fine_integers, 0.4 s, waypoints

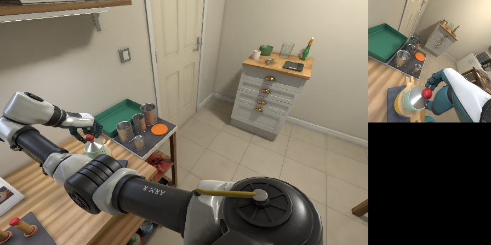R 621 -192 1058, 0 0 -100, -8 -100 0, 27, tips 9 25 124, 24 67 126, 5 68 125, -9 42 57, -22 41 51. Base. Head -51 39. Camera 54 -69 1510, 48 -60 -64, -78 -63 1
62081,-19208,105824,-31367,1296,39,2686,894,2537,12393,2418,6696,12587,490,6750,12516,-937,4168,5651,-2192,4142,5098,0,0,0,-8899,6823

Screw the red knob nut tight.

61878,-19236,105871,-30634,-6703,81,3349,1407,2246,12404,2419,7109,12574,571,7118,12540,-953,3965,6341,-2104,3977,5727,5,2,3,-8892,6823
